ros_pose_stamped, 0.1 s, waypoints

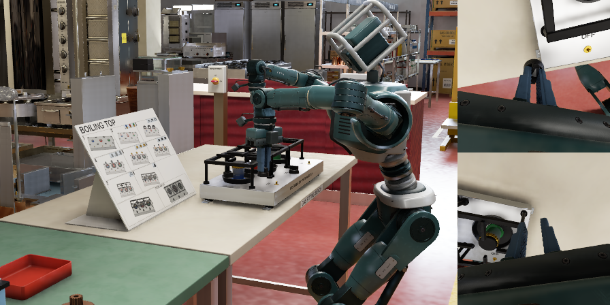R 386 -361 1010, -1 -1 -100, 0 -100 1, 23. L 417 254 954, 1 1 -100, -78 -62 -1, 10. Base. Camera 603 2192 1362, -4 -98 -18, -100 4 0
right_pose: {position: {x: 0.3859, y: -0.3614, z: 1.0101}, orientation: {x: 1.000, y: -0.001, z: -0.007, w: 0.003}}
right_gripper: {position: 0.0230}
left_pose: {position: {x: 0.4166, y: 0.2542, z: 0.9541}, orientation: {x: -0.901, y: 0.434, z: -0.005, w: 0.006}}
left_gripper: {position: 0.0100}
base: {forward: 0.0000, left: 0.0000, turn_left: 0.000}

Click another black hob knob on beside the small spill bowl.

right_pose: {position: {x: 0.3857, y: -0.3617, z: 1.0099}, orientation: {x: 1.000, y: -0.002, z: -0.007, w: 0.003}}
left_pose: {position: {x: 0.3924, y: 0.2057, z: 0.9538}, orientation: {x: -0.948, y: 0.319, z: -0.005, w: 0.002}}
left_gripper: {position: 0.0000}
base: {forward: -0.0001, left: -0.0004, turn_left: -0.001}
